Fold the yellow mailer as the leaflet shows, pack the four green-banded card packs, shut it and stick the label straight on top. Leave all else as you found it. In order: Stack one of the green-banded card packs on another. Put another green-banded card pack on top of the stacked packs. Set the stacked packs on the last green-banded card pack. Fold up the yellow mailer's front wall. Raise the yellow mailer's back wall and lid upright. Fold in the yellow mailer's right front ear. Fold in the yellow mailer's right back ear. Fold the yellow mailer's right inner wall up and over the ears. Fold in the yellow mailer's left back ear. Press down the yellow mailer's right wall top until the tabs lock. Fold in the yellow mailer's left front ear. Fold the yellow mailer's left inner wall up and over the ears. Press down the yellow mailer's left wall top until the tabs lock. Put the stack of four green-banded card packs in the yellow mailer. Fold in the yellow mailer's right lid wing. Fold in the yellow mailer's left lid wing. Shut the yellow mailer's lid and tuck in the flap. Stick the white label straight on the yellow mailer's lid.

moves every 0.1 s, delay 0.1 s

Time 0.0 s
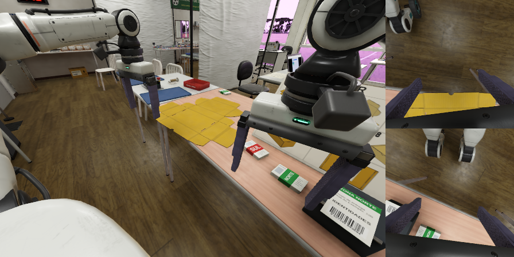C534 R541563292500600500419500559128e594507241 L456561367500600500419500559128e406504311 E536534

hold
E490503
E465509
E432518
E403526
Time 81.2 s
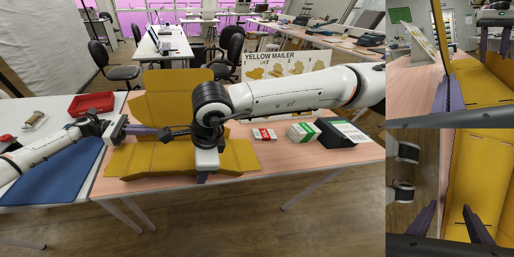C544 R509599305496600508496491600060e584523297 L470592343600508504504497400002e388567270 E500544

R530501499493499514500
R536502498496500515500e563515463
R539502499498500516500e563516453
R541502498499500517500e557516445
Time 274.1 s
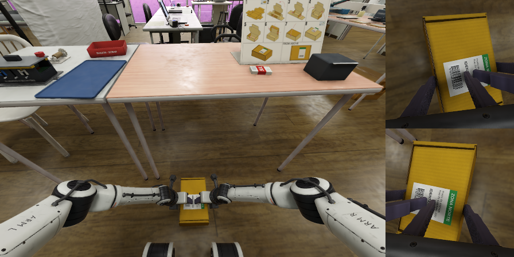C546 R515711310469594515595530507065e577589277 L492711310530594517595470497065e428591275 E500546

R480473498e496480500 L520473498e503480500
R480473499e496480500 L520473498e504480500
R479473499e495480500 L520473498e503480500
R480474499e495480500 L520474498e504480500
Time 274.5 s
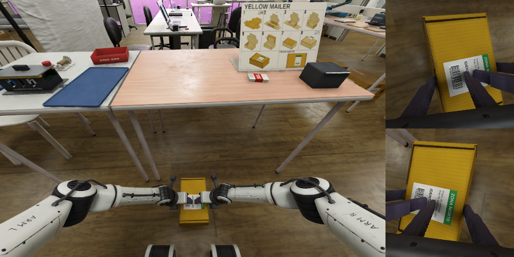C546 R515711310469594515595530507065e577589277 L492711310530594517595470497065e428591275 E500546

R480475499e495481500 L520474498e505480500
R480474499e496480500 L520473498e504480500
R480473498e496480500 L520473498e504480500
R480473498e496480500 L520473498e504480500
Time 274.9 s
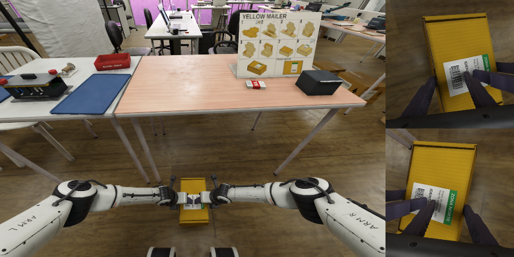C546 R515711310469594515595531507065e577589277 L492711310530594518595470497065e428591275 E500546

R479474499e495481500 L520474498e504480500
R479473499e496481500 L520473498e503480501
R480474499e496481500 L520474498e504480500
R480474499e496480500 L520473498e504480500
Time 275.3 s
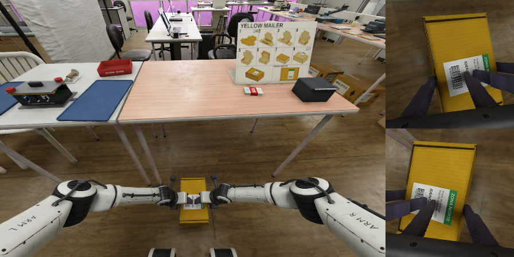C546 R515711310469594515595530507065e577589277 L492711310530594517595470497065e428591275 E500546

R480475498e494481500 L520475498e505481500
R480474498e495481500 L520474498e505481500
R479473498e496480500 L520472498e503479500
R480473499e496480500 L520472498e503479500
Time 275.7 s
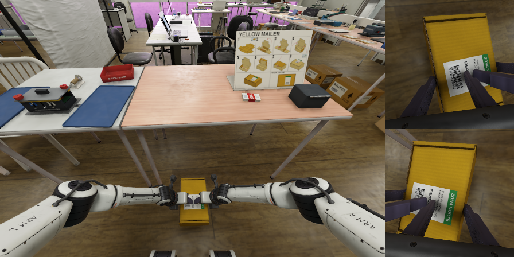C546 R515711310469594515595530507065e577590277 L492711310530594517595470497065e428591275 E500546

R480473499e496480501 L520473499e504480501
R480474499e496481500 L520474498e504481500
R480475498e495481500 L520474498e504481500
R480474498e496481500 L520474498e504480500
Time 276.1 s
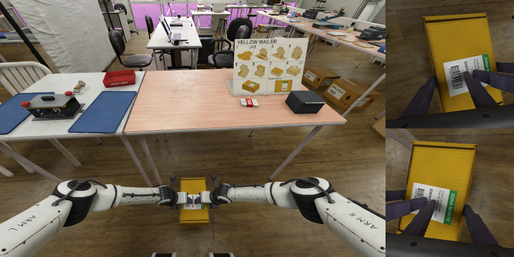C546 R515711310469594515595530507065e577589277 L492711310530594518595470497065e428591275 E500546

R480474499e496481500 L520474498e504480500
R479474499e495481500 L520474498e504480500
R480475498e495481500 L520474498e504481500
R480476498e494482500 L520476498e506481500
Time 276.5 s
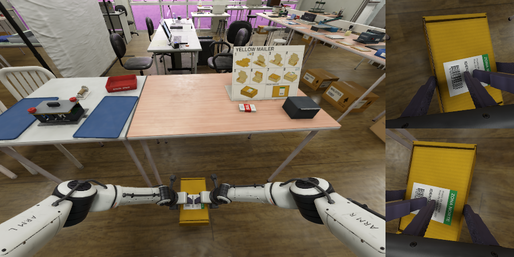C546 R515711310469594515595530507065e577590277 L492711310530594518595470497065e428591275 E500546

R480479499e491483499 L520479498e508482499
R479483498e491487499 L520483498e508486499
R480486498e494492499 L520486498e506491499
R480490498e496496500 L520489497e504496500
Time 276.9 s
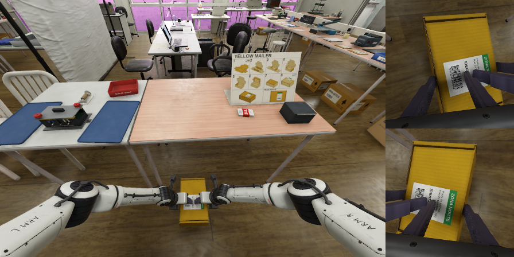C546 R515713311469594515595530507065e576590277 L492713310530594518595470497065e430591275 E500546

Le503499500
hold
hold
R480493498 L521493498
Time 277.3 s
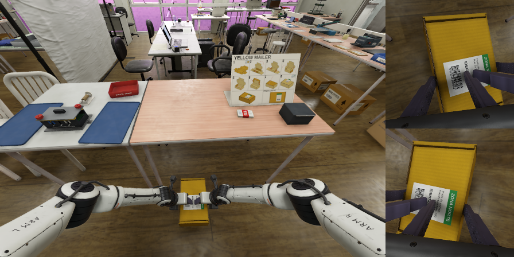C546 R515713310469594515595531507065e575590277 L492713310530594518595470497065e430592275 E500546

R480490498 L521490498
R480486498 L520486498
R480482498 L520482498
R480477498 L520477498
